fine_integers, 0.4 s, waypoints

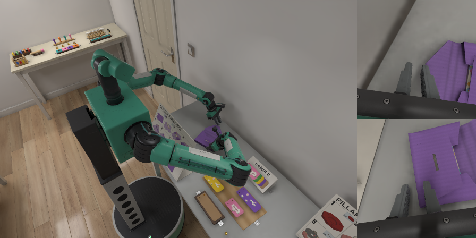R 505 -138 33, -22 59 -78, 95 30 -4, 24. L 674 -30 65, 20 -38 -90, -95 -31 -7, 16. Base. Camera -78 -850 1234, 33 62 -71, 84 -53 -8
50468,-13771,3313,-15069,-20240,-4840,2363,67432,-3003,6549,23275,-17083,5823,1572,0,0,0

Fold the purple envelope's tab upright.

50451,-13764,2639,-15142,-20253,-4759,2422,68262,-2836,4602,22775,-16298,5045,2051,-19,-7,-4
